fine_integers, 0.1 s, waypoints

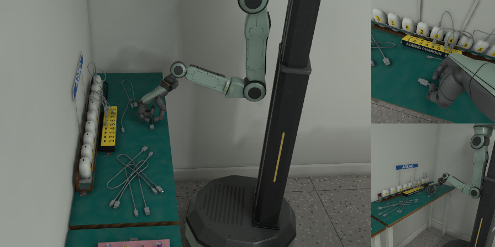R 456 134 14, -10 35 -93, 99 16 -5, 5, tips 22 39 128, 24 73 131, 7 52 89, -14 49 80. Base. Camera 91 1732 1114, 11 -82 -56, -99 -16 4
45608,13401,1359,-18372,-21299,-2889,483,2181,3897,12836,2377,7331,13085,745,5250,8935,-1365,4865,7990,0,0,0

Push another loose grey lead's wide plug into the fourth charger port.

45349,13765,-41,-18397,-21313,-2860,467,2188,3904,12836,2436,7363,13095,785,5258,8914,-1367,4862,7925,15,0,1
